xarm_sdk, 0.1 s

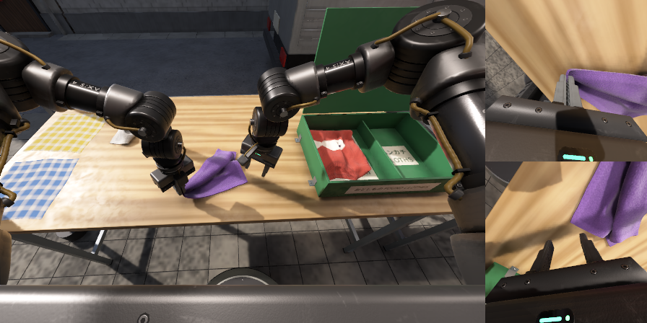R 477 -45 884, 4 9 -99, 46 88 10, 51. L 414 203 851, -6 6 -100, 73 -67 -8, 3. Base. Head 0 52. Camera 125 0 1374, 61 0 -79, 0 -100 0
right.set_servo_cartesian([476.5, -44.6, 883.7, 174.2, -0.2, 152.6])
right.set_gripper_position(393)
left.set_servo_cartesian([414.1, 202.7, 850.9, -175.2, 0.0, 47.4])
left.set_gripper_position(20)
base.move(0.0, 0.0, 0.0)
head.move(0.0, 52.0)

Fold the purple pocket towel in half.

right.set_servo_cartesian([477.9, -21.3, 856.5, 175.3, -0.2, 155.1])
left.set_servo_cartesian([413.9, 202.4, 851.0, -175.1, 0.0, 47.4])
left.set_gripper_position(0)
base.move(-0.1, 0.0, 0.0)
